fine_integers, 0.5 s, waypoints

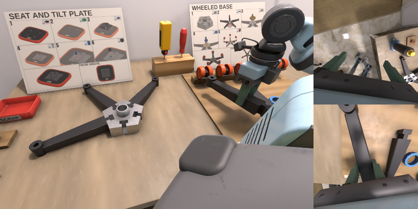R 217 -520 76, -1 1 -100, -32 -95 -1, 36. L 502 265 275, 0 0 -100, 44 -90 1, 110. Base. Head -52 40. Camera 206 -67 361, 47 -60 -65, -79 -62 0
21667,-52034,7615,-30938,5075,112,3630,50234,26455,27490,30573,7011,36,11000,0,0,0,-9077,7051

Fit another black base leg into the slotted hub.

26638,-44374,8227,-30874,-5363,21,2694,50236,26440,27476,30568,7009,36,11000,-3,-3,-1,-9076,7049
